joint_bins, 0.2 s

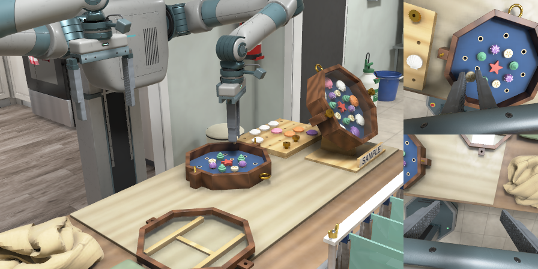R joints 112 69 -93 122 -74 101 -126, 463 -381 266, 0 0 -100, 0 -100 0, 128. L joints 101 15 -108 106 -84 72 -67, 531 -1 96, 0 1 -100, 42 -91 -1, 20. Torso joints 653. Base. Camera 1359 -962 566, -66 66 -34, 72 69 -5

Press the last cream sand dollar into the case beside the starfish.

128 128 128 128 128 128 128 255 123 125 126 125 124 126 127 21 128 128 128 128
